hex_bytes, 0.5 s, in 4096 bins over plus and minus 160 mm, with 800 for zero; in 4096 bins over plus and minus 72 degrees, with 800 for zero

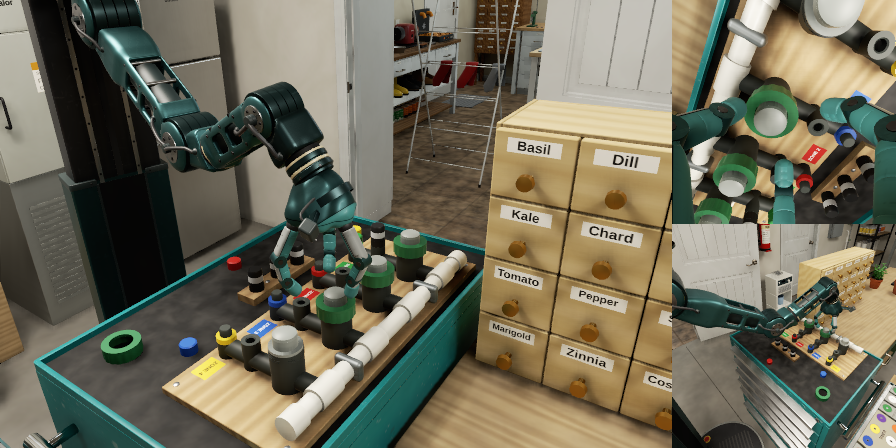R -31 396 663, 0 100 0, -80 0 60, 70, tips 0 -44 152, 38 22 152, -37 22 153. Base. Camera 504, -2 42 91, 100 4 0

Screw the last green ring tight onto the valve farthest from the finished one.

AF9BF25DE80280582F817800810800800800800800800800800800800
